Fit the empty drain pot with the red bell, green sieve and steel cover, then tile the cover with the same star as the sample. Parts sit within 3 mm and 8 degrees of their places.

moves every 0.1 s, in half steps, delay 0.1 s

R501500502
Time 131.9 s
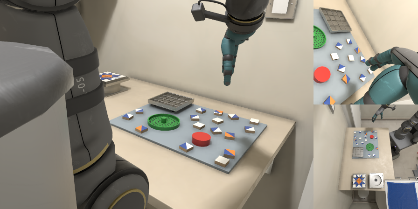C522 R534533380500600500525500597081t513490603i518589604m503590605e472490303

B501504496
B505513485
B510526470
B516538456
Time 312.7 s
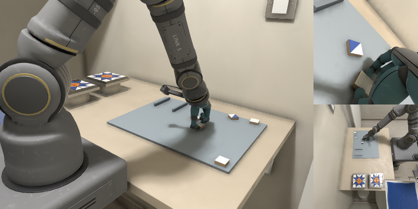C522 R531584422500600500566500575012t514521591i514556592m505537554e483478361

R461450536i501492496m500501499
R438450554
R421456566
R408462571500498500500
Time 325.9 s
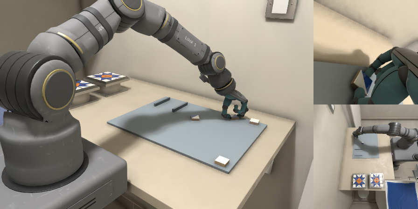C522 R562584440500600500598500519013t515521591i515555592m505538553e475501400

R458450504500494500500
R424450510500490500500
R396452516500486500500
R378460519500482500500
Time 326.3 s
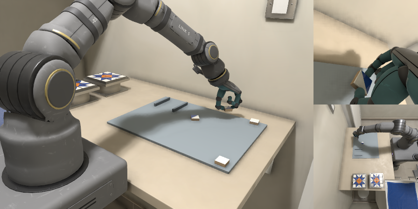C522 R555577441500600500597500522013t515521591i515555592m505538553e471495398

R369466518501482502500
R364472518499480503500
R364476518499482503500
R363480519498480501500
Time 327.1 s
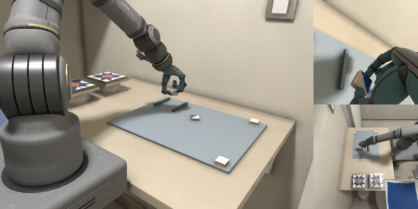C522 R506568449500600500589499545013t515521591i515555592m505538553e439478387

R363488521498480501500
R361490521501480502500
R361492521501480502500
R361492520501480502500
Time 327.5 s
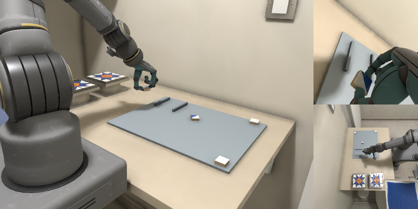C522 R486566452500600500585500553013t515521591i515555592m505538553e431477381

R363492519500480500500
R363494519498480501500
R363496521498480501500
R363498521500480500500
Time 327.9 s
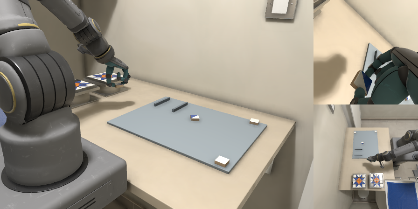C522 R462565456500600500578500563013t515521591i515555592m505538553e422477375

R363498521500480500500
R363500519501480502500
R363500519501480502500
R373504517501482502500
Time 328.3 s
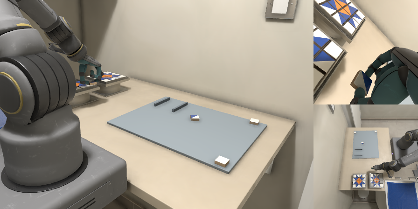C522 R438565460500600500570500571013t515521591i515555592m505538553e415479372

R385506516500484500500t499504498i501493496
R410510514500488500500
R435512510498490501500
R461510506
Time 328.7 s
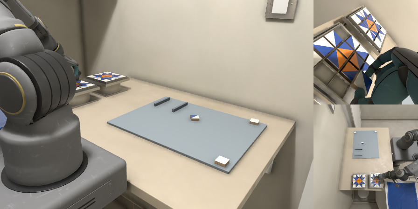C522 R420566463501600500563499577013t514521591i515556591m505538553e409483371

R484506503
R496502502501498502500
hold
hold
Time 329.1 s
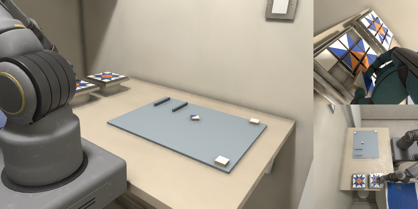C522 R416567464500600500562500579013t514521591i515556591m505538553e407484372

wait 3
R504498500
R504496500
hold
hold
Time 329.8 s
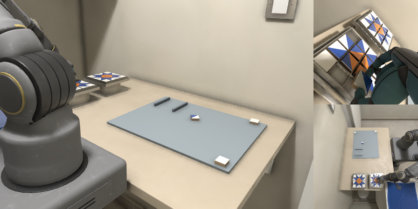C522 R416567464500600500562500579013t514521591i515556591m505538553e408484372

hold
R502506499500502500500
R504512498
R504516498
R504518498
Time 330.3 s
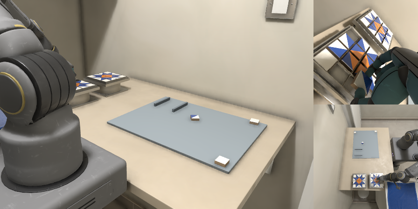C522 R416568464500600500562500578013t514521591i515556591m505538553e407484372

R503516501
R503512501t499503499i501494498
Rt500501499i500498499
R502502499t500499500i500501500
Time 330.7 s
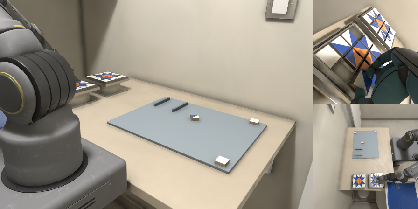C522 R416571464500600500562500578013t514521591i515556591m505538553e406486373

Rt500498500
Rt500497500i500502500
Rt500497500i500502500
Rt500496500i500504500
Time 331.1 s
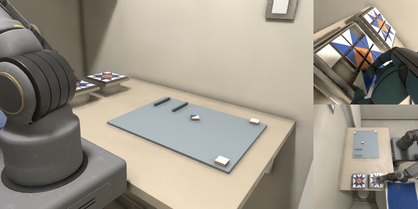C522 R416571464500600500562500578016t514519591i515557591m505538553e406486373

Rt500498500m500499503
Rm500500505
Ri499501500m500500505
Rm500500505
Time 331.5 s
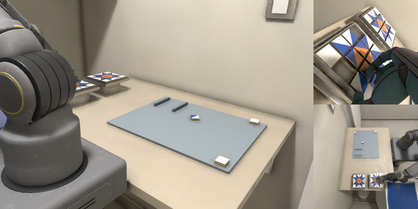C522 R416571464500600500562500578020t514516591i515561592m505537556e406486373

Rt500501500m500500504
Rm500499504
hold
hold
R509490501
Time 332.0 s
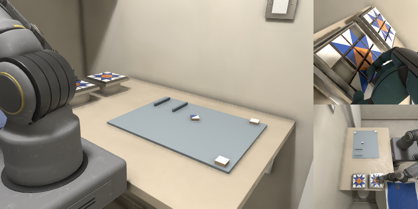C522 R416571464500600500562500578019t514517591i514561592m505536562e406486373

R519482499500498500500t500499500i500502500
R547478498500494500500
R574480495500488500500
R606486494500484500500
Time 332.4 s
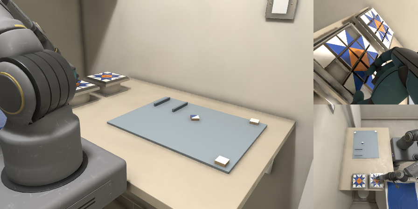C522 R419569463500600500561500579020t514517591i514562592m505536562e408484372

R626490490500480500500
R640494487500478500500
R643496483500476500500
R644500481500476500500
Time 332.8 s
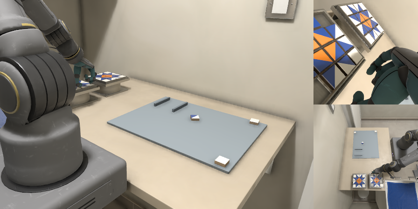C522 R438567462500600500553500585021t514516591i514563592m505536562e419477373

R640502478500476500500
R628502479500478500500
R615500480500482500500
R606500479500484500500e588492493
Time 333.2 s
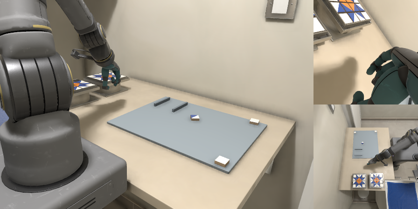C522 R461568458500600499540501592021t514516591i514563592m505536562e438472374

R604502478500484500500e585496490
R601502477502484499500e581500487
R603504476502484499500e583504485
R613506470500482500500e590510482
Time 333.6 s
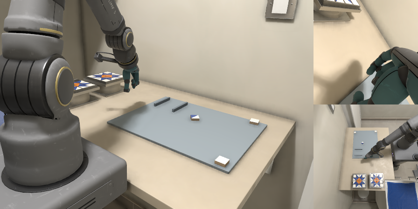C522 R478568455500600499531501595021t514516591i514563592m505536562e453471373

R626508464500478500500e597516477
R635508460501476502500
R638512457503476501500
R639516454502476499500
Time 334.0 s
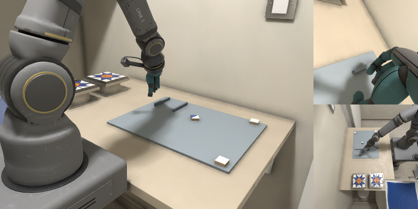C522 R497570449500600499520501598021t514516591i514563592m505536562e468473369

R636520451502478499500
R621524453500480500500
R604528458500482500500
R576530468499486498500
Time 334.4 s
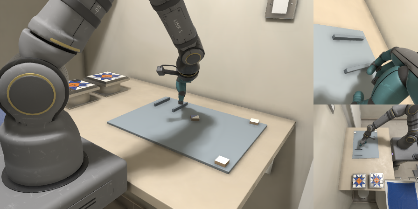C522 R522573440499600500505500600021t514516591i514563592m505536562e485481365

R550530479
R526520489
hold
R504502498500500500500
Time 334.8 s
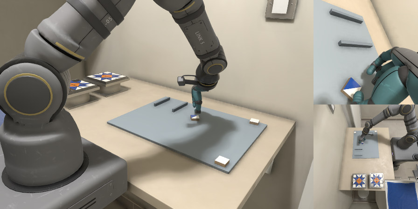C522 R530577437500600500501500600021t514516591i514563592m505536562e490484364

hold
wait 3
R498500501
R496500502
hold
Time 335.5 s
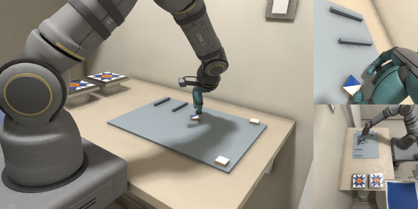C522 R530578437500600500501500600021t514516591i514563592m505536562e490485364

hold
hold
R502500499
R502508499
R502518499
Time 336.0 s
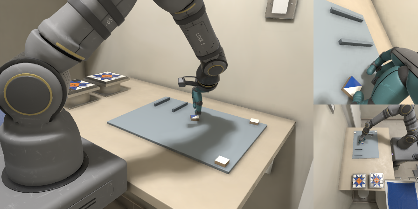C522 R530578437500600500501500600021t514516591i514563592m505536562e490485364

R500526500
R500530500
R500528500
R500522500
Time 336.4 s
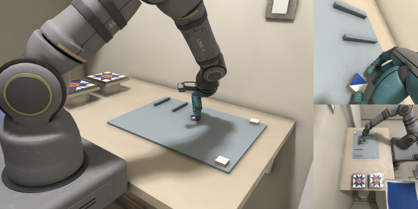C522 R530582437500600500501500600021t514516591i514563592m505536562e492486365

R502514499
hold
hold
Rt500503500i500497500
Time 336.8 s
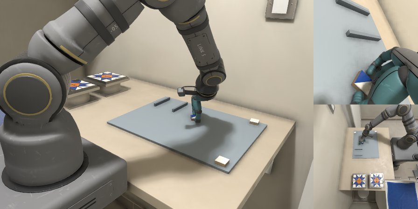C522 R530585437500600500501500600021t514516591i514563592m505536562e493488365

Rt501505500i501492500
Ri501490500
Rt500503500i500495500
Rt500500499i500499500
Ri500499499
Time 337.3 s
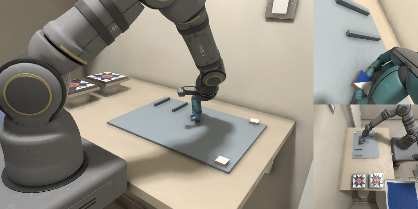C522 R530585437500600500501500600013t514520591i514556592m505536562e493488365

Rt500502499i501496498m500500498
Rt500504498i501494497m500500497
hold
Rt500506498i501493498m500500497
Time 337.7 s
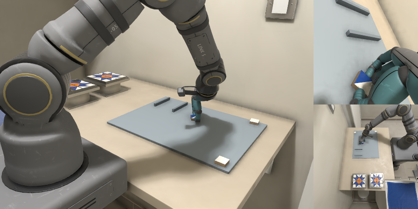C522 R530585437500600500501500600013t514520590i515555591m505536561e493488365

Rm500500497
hold
Rm500500497
hold
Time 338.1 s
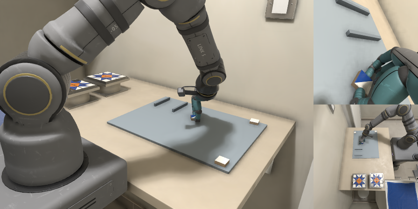C522 R530585437500600500501500600012t514521591i514556592m505536557e493488365

hold
R498486501m500500498
R494472502
R476456510500504500500
R453448518500508500500m500501499
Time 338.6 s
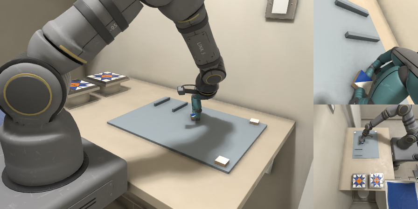C522 R530583437500600500501500600012t514522591i514556592m505536554e492487365

R422446531500512500500
R398450536500516500500
R381458542501518502500
R373466543501520502500
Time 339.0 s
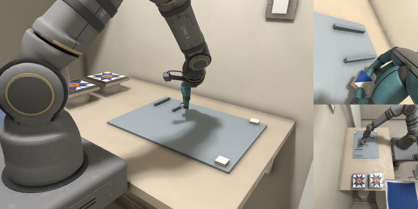C522 R519574441500600500507500600012t514522591i514556592m505537553e483479365

R370472542501522502500
R370478542500522500500
R375480538500520500500
R384484534500518500500
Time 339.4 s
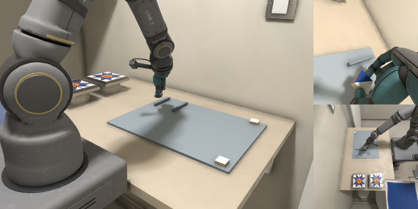C522 R497569449500600500519500598012t514522591i514556592m505537553e468473368

R391486531500516500500
R395488529500516500500
R397488528501516502500e422498511
R394488527501516502500e422500507
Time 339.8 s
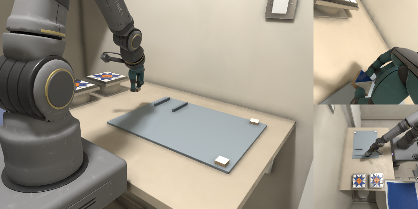C522 R476567455500600499530500595012t514522591i514556592m505537553e450470372

R388488528500518500500e420506506
R378490530500520500500
R369490529502522499500
R365492529502522499500
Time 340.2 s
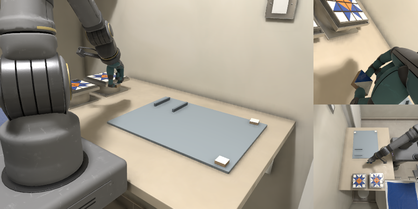C522 R460566459500600499538501592012t514522591i514556592m505537553e440471373

R359494527502522499500
R359496525502522499500
R360498524500522500500
R370502520501520502500
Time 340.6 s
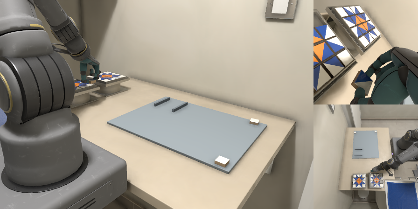C522 R437565464500600500550500587012t514522591i514556592m505537553e424475374

R381506517501518502500
R403510513501514502500
R430514508500510500500
R457512505500506500500
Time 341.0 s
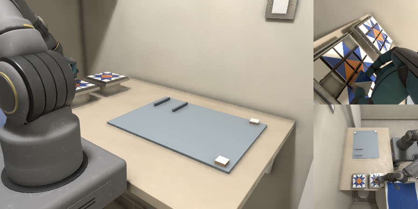C522 R416565468500600500559500580012t514522591i514556592m505537553e413482376

R477508503
R494502500501502502500
hold
hold
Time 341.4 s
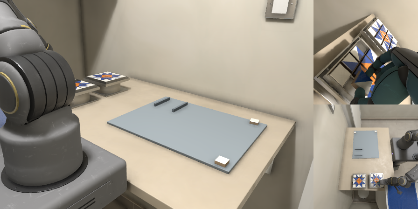C522 R410567468500600500562500579012t514522591i514556592m505537553e410485377

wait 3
R504498500
hold
hold
R504504498
R503510497500502500500
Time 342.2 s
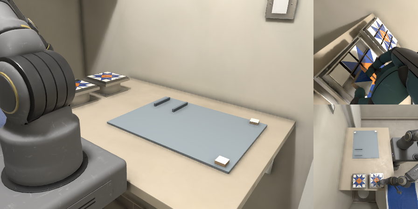C522 R410567468500600500562500579012t514522591i514556592m505537553e410485377

R503516497
R502518499
R502516499
R503512501t500503499i501494497
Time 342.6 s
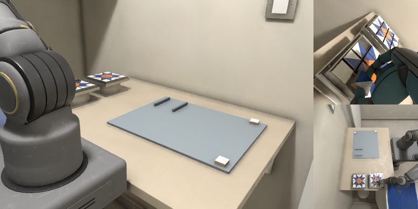C522 R410570468500600500562500578012t514522591i514556592m505537553e409486377

Rt500501500i500498499
Rt500499500i500501500
Rt500498500
Rt500498500i500502500
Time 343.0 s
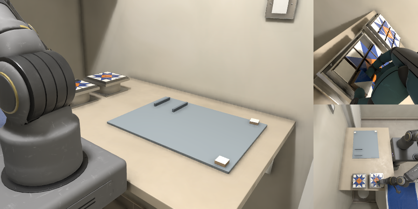C522 R410571468500600500563500578014t514521591i514557592m505537553e408487378

Rt500497500i500502500
Rt499496500i499504500
Rt499497500i499504500m500500502
Rt500499500m500499504
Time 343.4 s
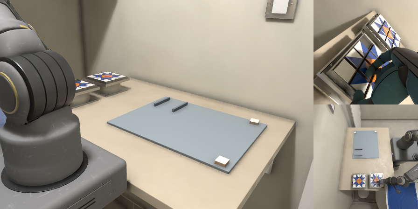C522 R410571468500600500563500578020t514517591i514560592m505537554e408487378

hold
hold
hold
R508490499
R516480496t500499500i500501500m500500501
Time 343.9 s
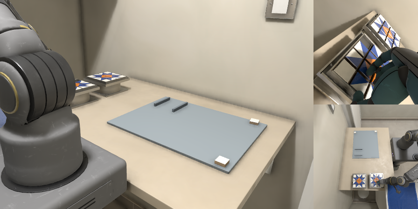C522 R410571468500600500562500578020t514517591i514562592m505536557e408486378

R542476491500498500500m500500503
R568480486t499499500m500500504
R598486480
R618490476500498500500i500500499m500501503
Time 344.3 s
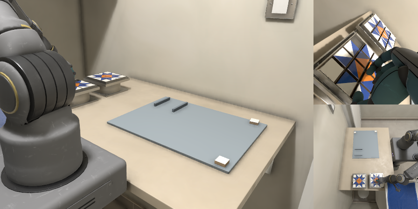C522 R416568467500600500562500579021t514516591i514563592m505536560e411483376

R630492473500496500500
R636494473
R638496472500496500500
R638498472
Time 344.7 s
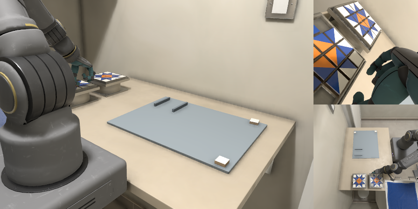C522 R436567463500600501561500580022t513516591i514562591m505537562e420477374

R638498472500496500500
R638500472
R638500472500496500500
R638502472
